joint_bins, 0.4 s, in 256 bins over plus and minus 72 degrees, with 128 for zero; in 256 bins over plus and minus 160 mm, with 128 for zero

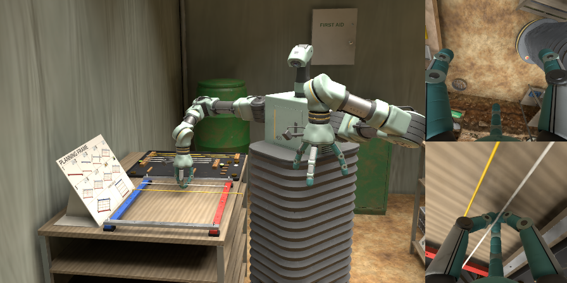R joints 72 81 -92 122 -128 84 -29, 357 -402 38, 6 4 -100, -67 -74 -7, 0, tips 0 -8 146, 6 3 146, -6 3 147. L joints 119 72 -91 107 -132 148 -111, 383 416 327, 0 0 -100, 0 -100 0, 142, tips 0 82 147, 71 -41 147, -71 -41 147. Torso joints 356. Base. Camera 1301 1243 743, -54 -80 -26, -83 56 -2

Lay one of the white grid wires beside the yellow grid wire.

126 128 127 127 127 125 129 0 128 128 128 128 128 128 128 128 128 128 128 128 128 128 128 128 255 128 128 128 128 128 128 128 128 128 128 128 128 128
